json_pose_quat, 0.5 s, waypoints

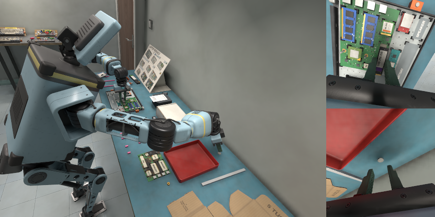R 628 -611 56, 34 -34 -88, 70 71 0, 33. L 431 102 45, 1 0 -100, -97 25 -1, 20. Base. Camera -43 -839 713, 56 59 -58, 76 -64 9
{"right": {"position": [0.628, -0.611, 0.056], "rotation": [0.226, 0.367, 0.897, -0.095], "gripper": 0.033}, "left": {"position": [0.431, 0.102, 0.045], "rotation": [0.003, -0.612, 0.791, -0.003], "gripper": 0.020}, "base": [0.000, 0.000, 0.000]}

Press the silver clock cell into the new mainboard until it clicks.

{"right": {"position": [0.642, -0.624, 0.012], "rotation": [0.229, 0.367, 0.897, -0.093]}, "left": {"position": [0.432, 0.096, 0.029], "rotation": [-0.001, -0.612, 0.791, -0.001], "gripper": 0.000}}
